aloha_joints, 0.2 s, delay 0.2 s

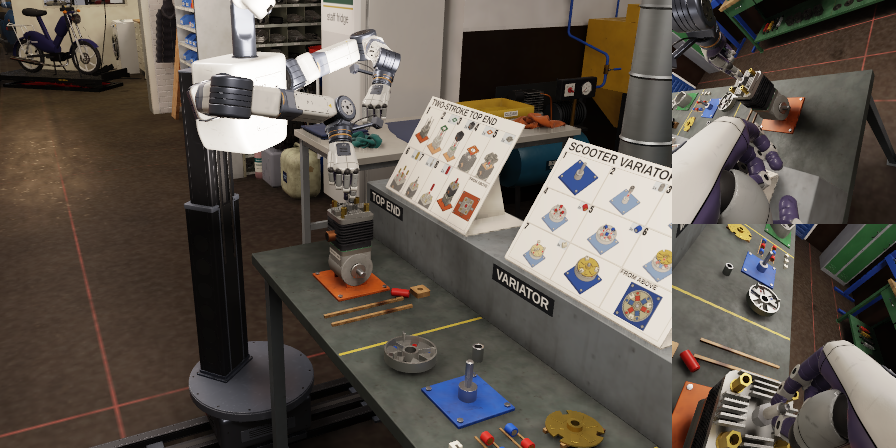R joints 107 47 -113 118 67 -98 127, 507 -261 246, -1 1 -100, 54 -84 -1, 0, tips 10 38 123, 19 56 126, 7 44 63, -10 42 56, -22 42 51. L joints 120 63 -113 125 124 -54 -34, 395 152 322, -1 0 -100, -7 100 0, 15, tips 17 -26 106, 17 -68 107, 7 -43 74, -10 -40 66, -22 -40 59. Torso joints 803. Base. Camera 1151 -1700 787, -40 84 -36, 90 43 -1
[2.099, 1.102, -1.968, 2.175, 2.158, -0.951, -0.600, 0.15, 0.017, -0.026, 0.106, 0.017, -0.068, 0.107, 0.007, -0.043, 0.074, -0.010, -0.040, 0.066, -0.022, -0.040, 0.059, 1.871, 0.822, -1.968, 2.062, 1.165, -1.712, 2.212, 0.00, 0.010, 0.038, 0.123, 0.019, 0.056, 0.126, 0.007, 0.044, 0.063, -0.010, 0.042, 0.056, -0.022, 0.042, 0.051, 0.803, 0.000, 0.000, 0.000]

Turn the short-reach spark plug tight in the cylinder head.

[2.095, 1.099, -1.969, 2.171, 2.159, -0.949, -0.604, 0.15, 0.017, -0.026, 0.106, 0.017, -0.068, 0.107, 0.006, -0.043, 0.074, -0.010, -0.040, 0.066, -0.021, -0.040, 0.059, 1.915, 0.601, -2.069, 1.748, 1.612, -1.849, 2.824, 0.00, 0.023, 0.054, 0.118, 0.020, 0.039, 0.118, 0.007, 0.044, 0.063, -0.011, 0.042, 0.056, -0.021, 0.041, 0.051, 0.804, 0.000, 0.000, 0.001]
